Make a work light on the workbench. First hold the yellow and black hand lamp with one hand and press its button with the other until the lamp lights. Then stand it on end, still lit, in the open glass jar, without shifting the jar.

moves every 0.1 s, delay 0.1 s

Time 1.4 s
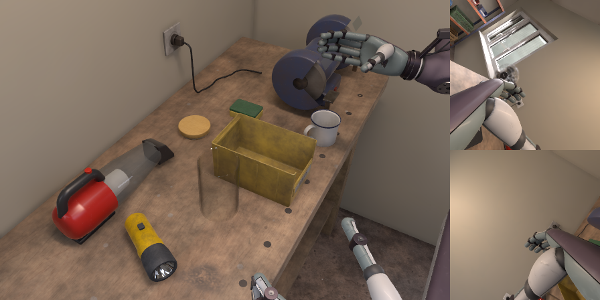C542 R562612452413484454454496589114t515476637i521609641m504609641r487610636l472611618e687575419 L524603321443487581582496558114t515524637i521391641m504391641r487390636l472389618e655580321

hold
Lm500502500
Li498500500m500520499r500512501l500503502
Li496500500m500553482r501549491l498528508
Li495500500m502566459r502571464l501567494
Li496500500m503550444r504560438l505576460
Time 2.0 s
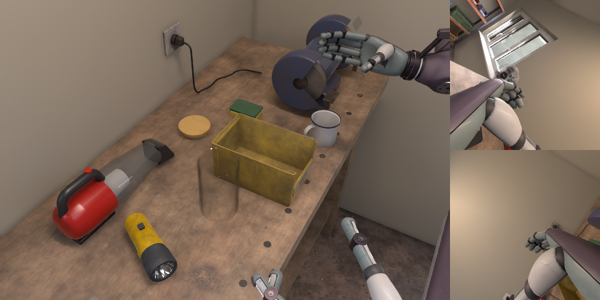C542 R562612452413484454454496589114t515476637i521609641m504609641r487610636l472611618e687575419 L524603321443487581582496558088t515525637i517391641m505453612r489453614l471440622e655580321

Lr503530450l507547439
Lr501506471l504513453
Lm500501494r500500491l502498483
Lr500499495l501499495
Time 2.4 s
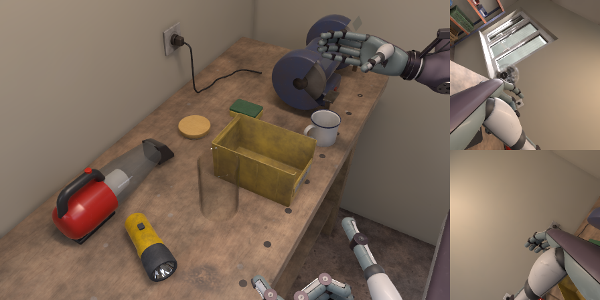C542 R562612452413484454454496589114t515476637i521609641m504609641r487610636l472611618e687575419 L524603321443487581582496558082t515525637i515391641m507465581r491468572l478469566e655580321

Rt508505502i500504499m500501500 Ll501499497
Rt538528503i502518494m500509500r500505499l500501500 Ll500499497
Rt566565490i503529487m500533495r498518496l497506496
Rt562597466i505540475m500542490r497534489l494513491
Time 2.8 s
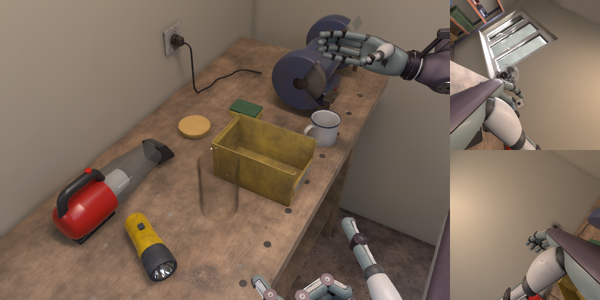C542 R562612452413484454454496589100t570518636i523633632m504632639r486622634l471612618e687575419 L524603321443487581582496558082t515525637i515391641m507465580r491468570l478468563e655580321

Rt518608447i504526482m500546478r496538483l489521483
Rt483580455i502513490m500525484r496527484l489521481
Rt474543475i501508491m500513489r498513489l493510490
Rt487512493i499501500r499507493l497504495
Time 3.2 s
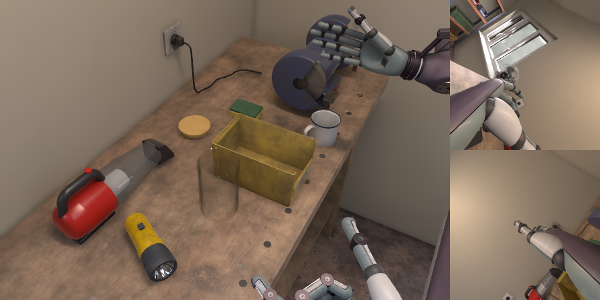C542 R562612452413484454454496589032t568615584i527656614m504667620r482656616l460630604e687575419 L524603321443487581582496558082t515525637i515391641m507465580r491468570l478468563e655580321

Rt495493506i491472521m499470519r500490508l500499501
Rt492474514i489425535m500411522r503439525l502472514
Rt480458513i492403524m502377480r507386499l510423506
Rt466448501i498420504m503405442r508393449l516406469
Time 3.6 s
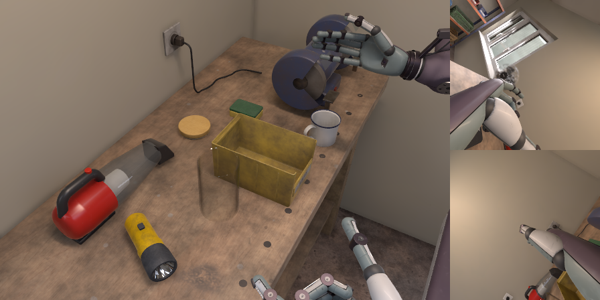C542 R562612452413484454454496589000t557592598i516587647m503577640r485592639l463595620e687575419 L524603321443487581582496558082t515525637i515391641m507465580r491468570l478468563e655580321

Rt467458493i500459495m503458445r506439436l514435447
Rt477473494i500486496l508478457
Rt490488495i500496499
Rt496494497i500496499m500499497r500500494l501500494 Lt500499500i500501500
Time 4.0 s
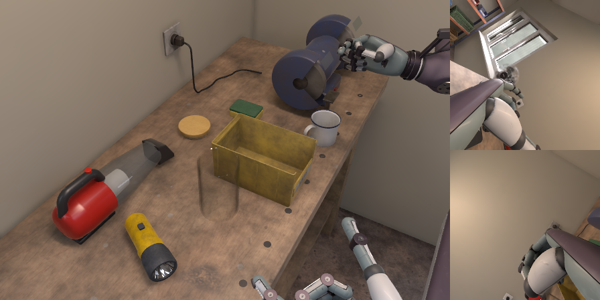C542 R562612452413484454454496589000t524549592i516546642m506535585r491531575l478530568e687575419 L524603321443487581582496558082t515525637i515391641m507465580r491468570l478468563e655580321

R497500499501499500500i500497499l500501495 L498502500500500499500t500489502i500512500
R492502498502497499500m500499497 L495505501499501498500t500494502i500507501m500500499r500500499l500500499
R482504496505494497500m500500498l500501498 L489512502499503495500t500481506i500520502m500500497r500500497l500500497
R472507494507491495500m500500498 L482519503498504492500t500497501i500503500m500499500r500501500l500500499
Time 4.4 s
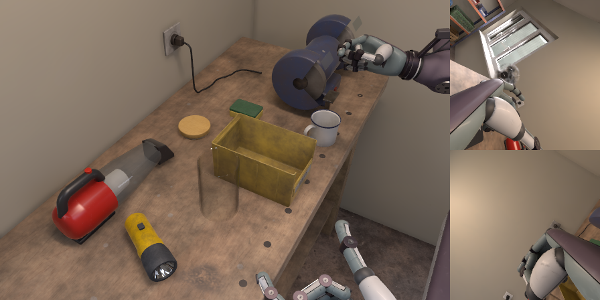C542 R560613451414486451451495587000t522546589i516542641m506534581r491532571l478531563e685575422 L522605321443488581582495557067t515515640i515401642m507465579r491468569l478468562e653580320

R462511491511489494500 L475528505498505490500m500500501r500500501l500500501
R454514489513487493500m500500499 L470534508498505488500
R449517487516487492500 L468539510498506488500t500499500i500505499l500500501
R447519486517487492500 L468541513499506489500t500484503i500519499m500500497r500499497l500499497
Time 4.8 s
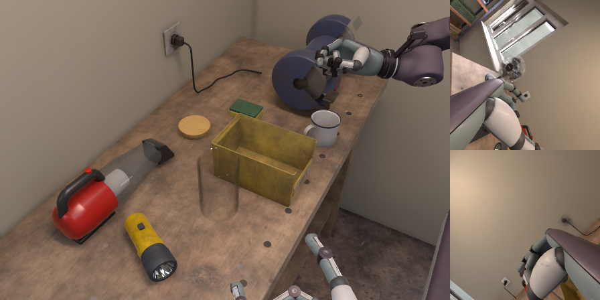C542 R546618447422500438438487578000t522546589i516542641m506535580r491532571l478531563e675576434 L513616324448497585584485551065t515514640i515404641m507465580r491468570l478468563e640575313

R447521485519488492500 L469542513499505491500t500495501i500504500m500499500r500500499l500500499
R448522485520489492500 L470542515500504492500t500504498i500492500m500500501r500500501l500500501
R449523485521491493500 L470542516500503493500r500501502
R450523485521492494500 L471542518501503494500t500506498
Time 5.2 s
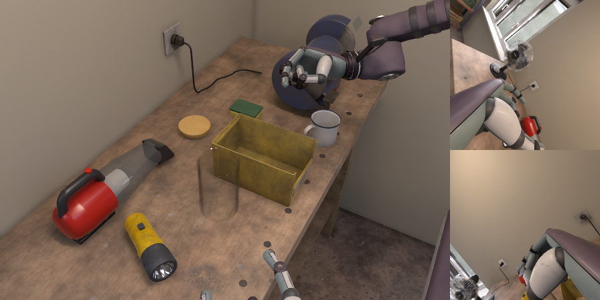C542 R528627441432522430427477564000t522546589i516542641m506535580r491532571l478531563e660580445 L502631329453503588585476546063t515512640i515404641m507465580r491468570l478468563e622573304

R452524484522492495500 L472543519501503494500
R453524483522492496500 L473543519501503495500
R454524483522492496500 L474543519500502495500
R454523483522493496500 L475542520500502496500
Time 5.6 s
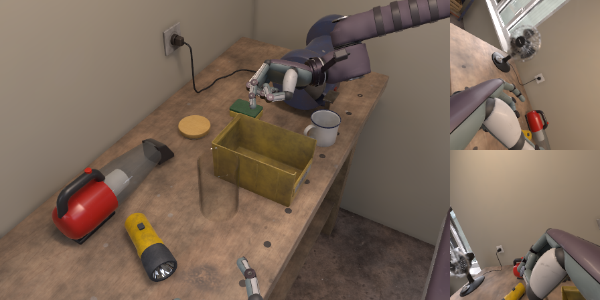C542 R511637435441544432419466548000t522546589i516542641m506535580r491532571l478531563e645585451 L492646335456505590585470543065t515514639i515403641m507465580r491468570l478468563e602575297

R455523482522493496500 L476541522499502496500
R456522482523493497500 L477541523498502495500
R457523481523493497500 L477541524497501495500
R458522480523493497500 L477541525496501495500
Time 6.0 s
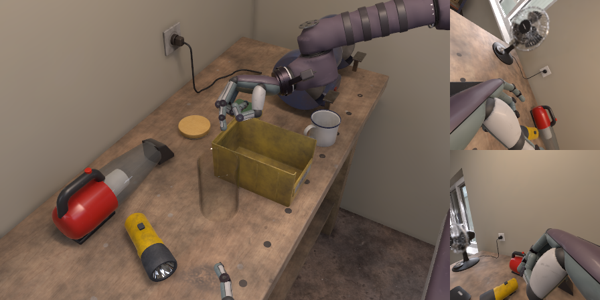C542 R496646429449563441414459530000t522546589i516542641m506535580r491532570l478531563e629590448 L483661343459509591585466541065t515514639i515403641m507465580r491468570l478468563e585581293

R458521478522493497500 L478539526494501495500
R458521478522493497500 L480537528491501494500
R459520477522493497500 L482534528489501494500
R459519476523493497500 L484531529487502494500e472516504
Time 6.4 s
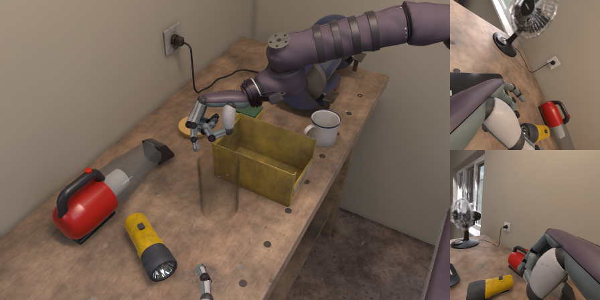C542 R481655423457578456410457511000t522546589i516542641m506535580r491532571l478531563e612594437 L476675352462519590583464543065t515514639i515403641m507465580r491468570l478468563e571588292

R460518474523493497500 L486527528485502494500
R460517472523493498500 L488523527484502494500
R461516470523494498500 L490518527483502494500
R462516469523494498500 L492515526482502494500
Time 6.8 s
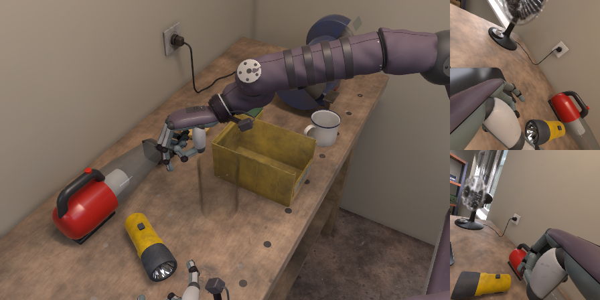C542 R465663413463590478409460489000t522546589i516542641m506535580r491532571l478531563e598602420 L470686363467540585582467547065t515514639i515403641m507465580r491468570l478468563e564591295

R465514468521494498500 L494511523483502495500
R469512470519495498500 L496509520484502496500
R476509476515496499500 L497505516488502497500
R483506483511498500500 L498503512491501498500
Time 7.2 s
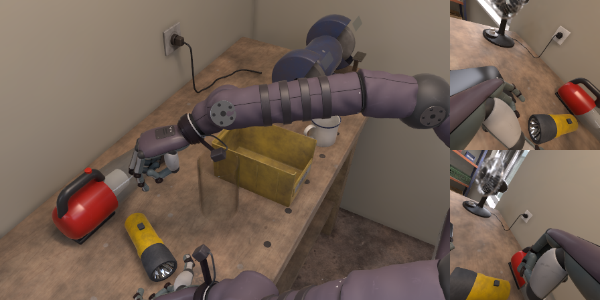C542 R455667404466594494409466476000t522546589i516542641m506535580r491532571l478531563e587615404 L469690369471555578581471550065t515514639i515403641m507465580r491468570l478468563e562590303

R491503491507499500500 L499501506495500499500
R497501495
L501499501499500500500
R501499500500500501500
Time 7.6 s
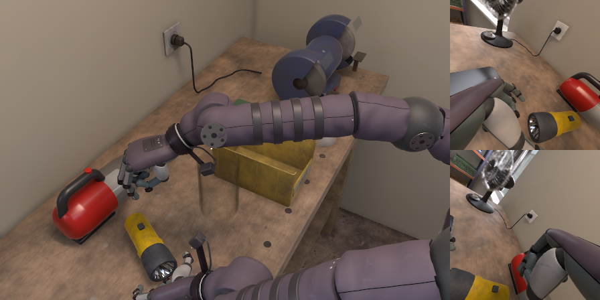C542 R453668402467594499409468473000t522546589i516542641m506535580r491532571l478531563e585620401 L468691370472559576581472551065t515514639i515403641m507465580r491468570l478468563e561590306

hold
hold
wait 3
R504498501 L502498500
hold
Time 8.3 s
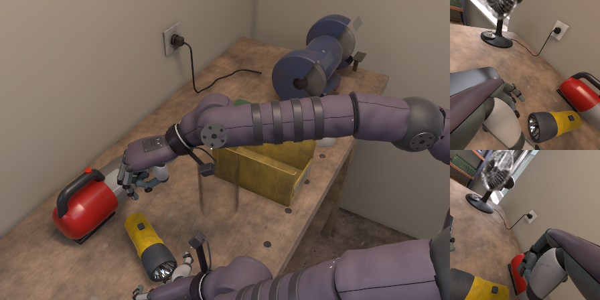C542 R453668402466594499410467473000t522546589i516542641m506535580r491532571l478531563e585619401 L468691370472559576581472551065t515514639i515403641m507465580r491468570l478468563e561590306

hold
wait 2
R501503500 L501502502t500498500i500501500
R501507500 L501505505t500493501i500506500m500500499r500500499l500500499e495501512
R500515501 L500511509t500495500i500505500m500499500r500499500l500501500e491503519
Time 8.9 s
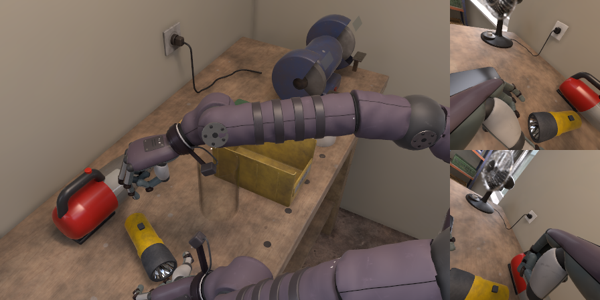C542 R453669402466594499410467473000t522546589i516542641m506535580r491532570l478531563e585619401 L468692370472559576581472551062t515511640i515404641m507465580r491468570l478468563e561590307

R499521501 L498515513t500492501i500508500m500500499r500500499l500500499e488506525
R499527501 L497520514t500498500i500503500m500500501r500500501l500500501e486509527
R499529500 L496521515t500492501i500510500m500500499r500500499l500500499e485510529
R500528500 L497518514t500502500i500501500m500500501r500500501l500500501
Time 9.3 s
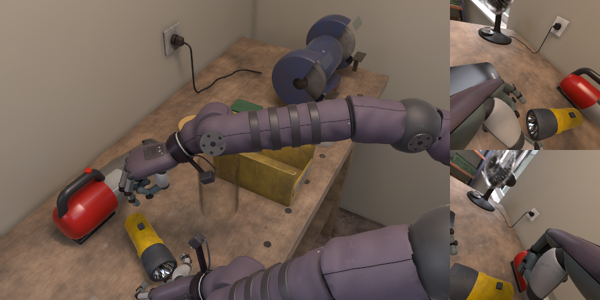C542 R452676402466594499410467473000t522546589i516542641m506535580r491532571l478531563e583622401 L467697374473559576581472551053t515505640i515411641m507465580r491468570l478468563e557592316

R500526500 L498514512t500494500i500508499m500500498r500500498l500500498
R501521500 L499509509t500499499i500505500m500500501r500500501l500500501
R502517500 L499505506t500499499i500505500e496504514
R502511501 Lt500498499i500505500m500500501r500500501l500500501
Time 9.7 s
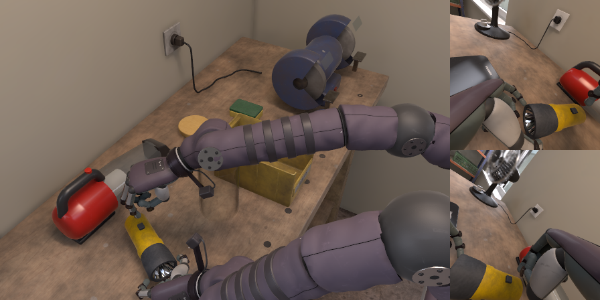C542 R451685402466594499410467473000t522546589i516542641m506535580r491532571l478531563e582624402 L466702378472559576581472551044t515501640i515419640m507465579r491468570l478468562e554594322

R502508501 Lt500496500i500499500
Li500499500
Lt500494500i500507499m500500499r500500499l500500499
Lt500485500i501518497m500500496r500500496l500500497
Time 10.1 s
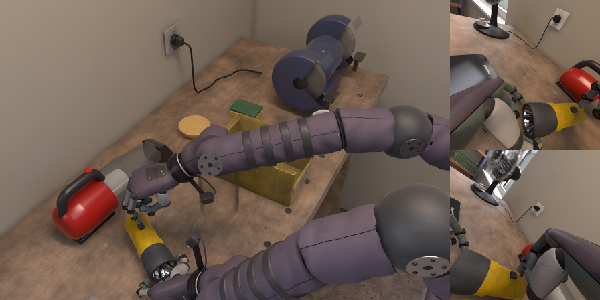C542 R452688402466594499410467473000t522546589i516542641m506535580r491532571l478531563e582625402 L465703378472559576581472551042t515499640i515419640m507465580r491468570l478468563e554594323

Lt501475499i502527494
Lt501474499i502527494m500500496r500500496l500500497
R502499500 Lt501472498i502527494m500500496r500499496l500499497
R501502500 Lm500500496l500499497
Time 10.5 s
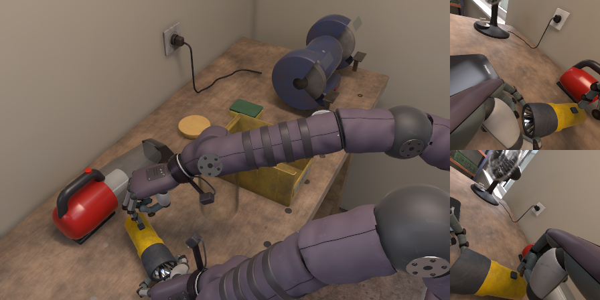C542 R452688402466594499410467473000t522546589i516542641m506535580r491532571l478531563e582625402 L465703378472559576581472551040t515499640i515422640m507465575r491468566l478468559e554594323

R501507500 Li502526493m500500496r500499497l500499497
R501511500 Li502527493m500500496r500499497l500499497
R502512500
R502510500 Lm500499496r500499497l500499497
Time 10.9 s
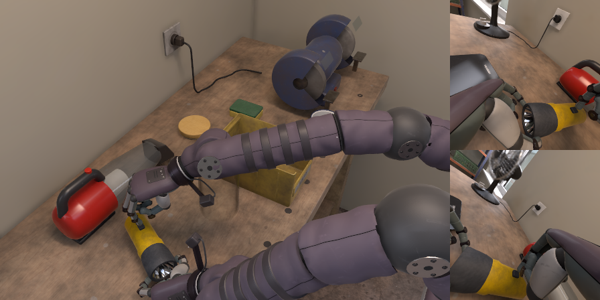C542 R451691402466594499410467473000t522546589i516542641m506535580r491532571l478531563e581627402 L466703378472559576581472551040t515498640i515422641m507465570r491466561l478467555e554594323

R502509500
R502508500 Lr500499498l499499498
R502507500 Lm500499498r500498498l499499499
R502504501
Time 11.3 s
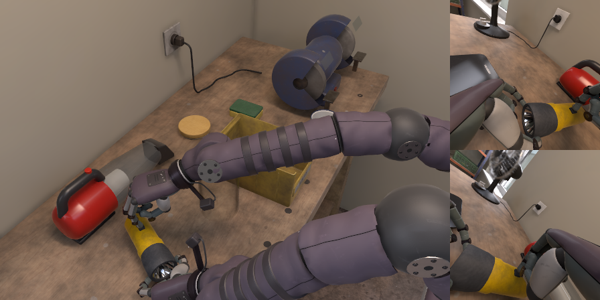C542 R451692402465594499410466473000t522546589i516542640m506535580r491532571l478531563e581627403 L466703378472559576581472551040t515498640i515422641m507463566r491465558l477465552e554594323

R502499501
R502494501
R502489500
R502487500i499501501
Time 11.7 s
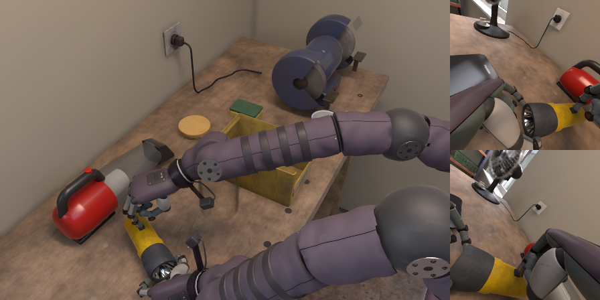C542 R451690402466594499410467473000t522546589i516542641m506535580r491532571l478531563e581626402 L465703378472559576581472551041t515498640i515422641m507463565r491464557l477465552e554594323

R502487500
R502490500
Ri500499499
hold
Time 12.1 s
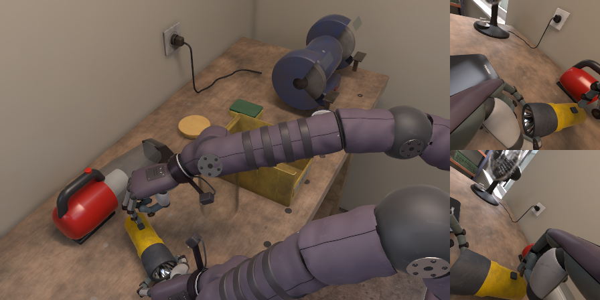C542 R451688402466594499410467473000t522546589i516542640m506535580r491532571l478531563e582625402 L465703378472559576581472551041t515498640i515422641m507463565r491464557l477465552e554594323

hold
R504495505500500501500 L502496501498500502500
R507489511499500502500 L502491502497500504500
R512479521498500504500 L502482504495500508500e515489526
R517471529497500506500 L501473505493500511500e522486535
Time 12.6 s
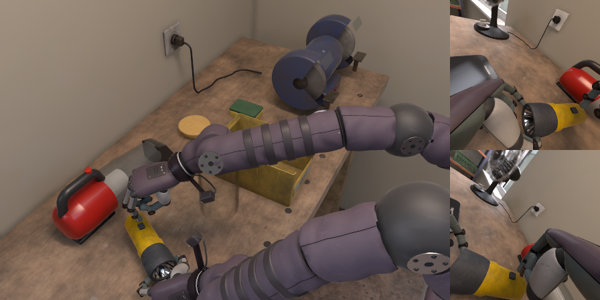C542 R453685405464593499410465473000t522546589i516542640m506535580r491532571l478531563e584621405 L465701379470560574582476552041t515498640i515422641m507463565r491464557l477465552e556593327

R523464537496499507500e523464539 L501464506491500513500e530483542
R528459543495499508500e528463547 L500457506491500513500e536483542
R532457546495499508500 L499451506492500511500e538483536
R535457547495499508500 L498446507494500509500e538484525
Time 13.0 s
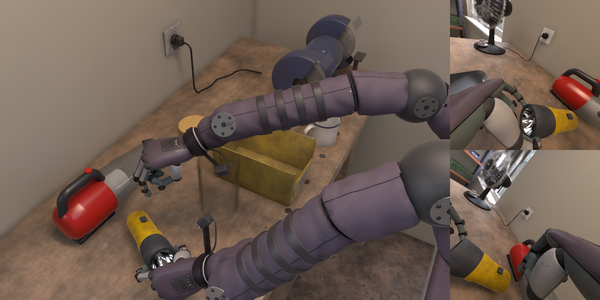C542 R460672419456589494414455475000t522546589i516542640m506535580r491532571l478531563e593608420 L465688380462563568585494553041t514498640i515422641m507463565r491464557l477465552e568586340

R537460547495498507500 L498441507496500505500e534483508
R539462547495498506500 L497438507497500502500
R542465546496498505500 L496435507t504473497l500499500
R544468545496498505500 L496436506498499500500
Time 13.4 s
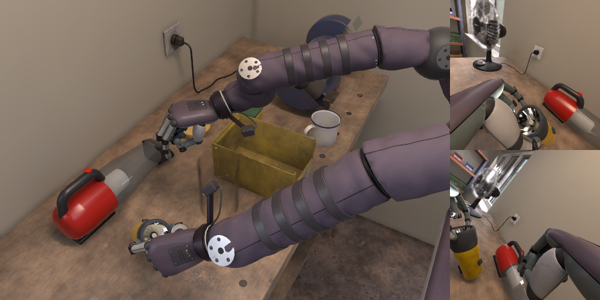C542 R471660433449585489418448476000t522546589i516542640m506535580r491532571l478531563e608599438 L464671382460564565585499553041t513498640i515422641m507463565r491464557l477465552e578580338

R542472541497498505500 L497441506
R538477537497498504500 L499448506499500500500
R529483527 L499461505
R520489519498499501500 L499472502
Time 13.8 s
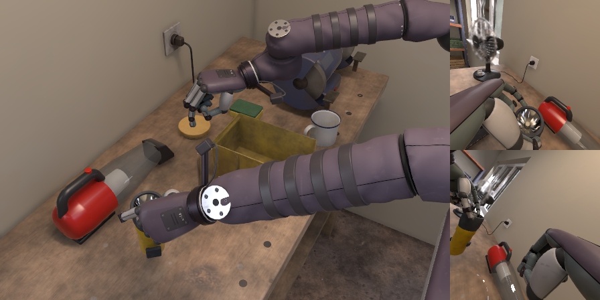C542 R484650447445582485422443476000t522546589i516542640m506535580r491532570l478531563e621595449 L462651385459565564584500554041t515498640i515422641m507463565r491464557l477464552e581577326

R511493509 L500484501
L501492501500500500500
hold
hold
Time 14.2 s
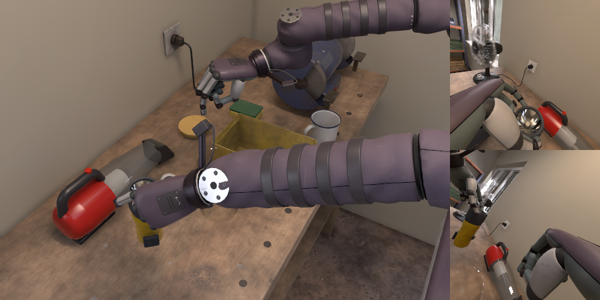C542 R488648450444581484422442476000t522546589i516542640m506535580r491532571l478531563e623594450 L462646385459565564584500554041t515498640i515422641m507463565r491464557l477464552e581577324

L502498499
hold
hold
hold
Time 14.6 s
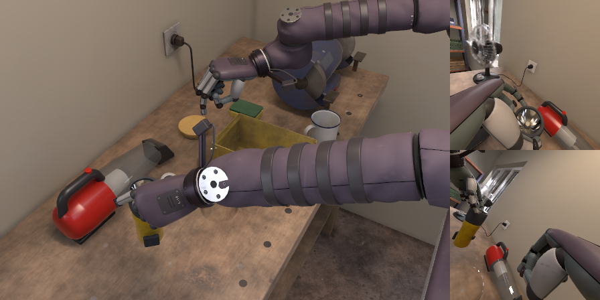C542 R488648450444581484422442476000t522546589i516542640m506535580r491532571l478531563e623594450 L462646385459565564584500554041t515498640i515422641m507463565r491464557l477464552e582577324

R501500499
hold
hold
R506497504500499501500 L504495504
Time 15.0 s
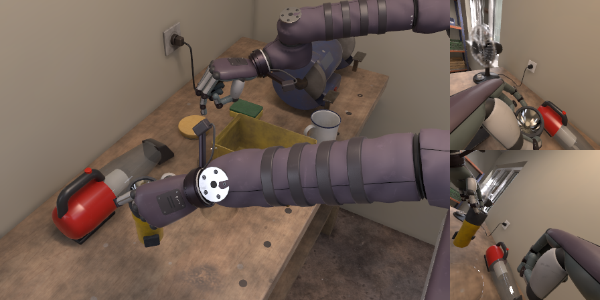C542 R488648450444581484422442476000t522546589i516542640m506535580r491532571l478531563e623594450 L462646385459565564584500554041t515498640i515422641m507463565r491464557l477464552e582577324

R512495509 L508490508499500499500
R522491518499499502500 L514481517498500499500
R531489525498499503500 L520473524498500499500
R540486534498499504500 L526466532497500499500e515495507
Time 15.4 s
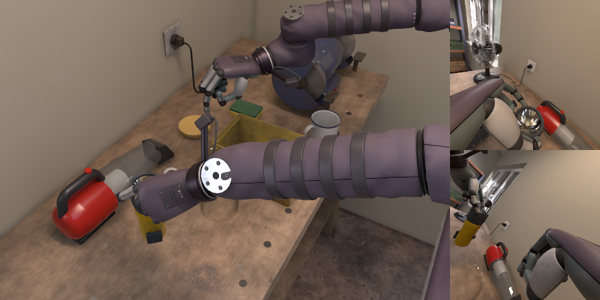C542 R492647454443581483423441476000t522546589i516542640m506535580r491532571l478531563e629593453 L464643388460567563584500554041t515498640i515422641m507463565r491464557l477464552e584576324

R546486540498498505500 L530463537497500498500e516495508
R549486544497498506500 L533462541496500498500e515496511
R551488545497498507500 L535465542496500498500e513497513
R550491546497498508500 L536471544496500498500e512498518
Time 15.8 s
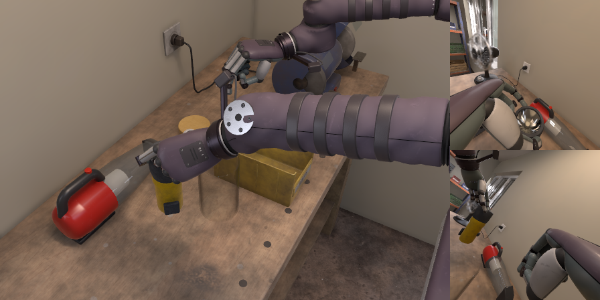C542 R507642467439576480427436476000t522546589i516542640m506535580r491532570l478531563e642592459 L474631401462570560584500554041t515498640i515422641m507463565r491464557l477464552e589574327

R550493545497498508500 L537477545497500498500e512499522
R547496544497498509500 L538485546497500498500e512500526
R544497542496498509500 L537492545497500498500e512501528
R537499537497499508500 L533497540e510502527
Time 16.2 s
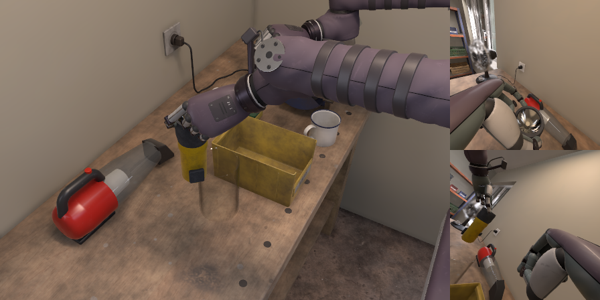C542 R523640483432569477435428477000t522546589i516542640m506535580r491532570l478531563e652593463 L486624417463573557584500554041t515498640i515422641m507463565r491464557l477464552e594574335

R531500530497499507500 L527499533498500499500e508502523
R522500521498499505500 L519500522e506502516
R515500514498499504500 L512500513e504501511
L506499505e502501505
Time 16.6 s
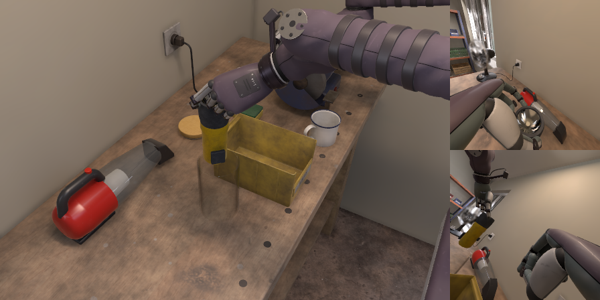C542 R533639494427563474441422479000t522546589i516542640m506535580r491532570l478531563e655596467 L495625429464575555584500554041t515498640i515422641m507463565r491464557l477464552e596575341

R503499502500500501500 Le500501502
hold
hold
R501499498
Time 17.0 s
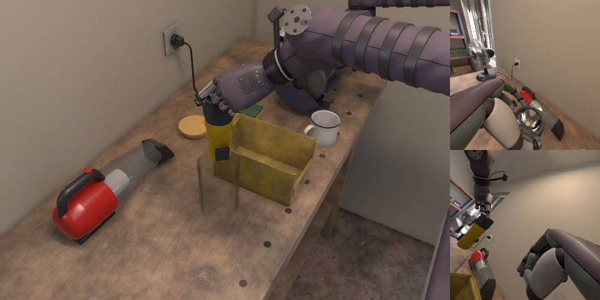C542 R534639495426562473442421479000t522546589i516542640m506535580r491532570l478531563e656596467 L496625430464575556584500554041t515498640i515422641m507463565r491464557l477464552e596575342

L501499498
hold
L501500498
L500502498
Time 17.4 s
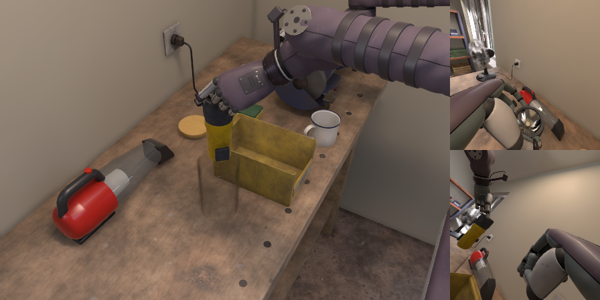C542 R534640495426562473442421479000t522546589i516542640m506535580r491532570l478531563e656596467 L496625430464575556584500554041t515498640i515422641m507463565r491464557l477464552e596575342

L500508498
L500516498500501501500
L500525498499501501500
L500534497499500501500e503502513
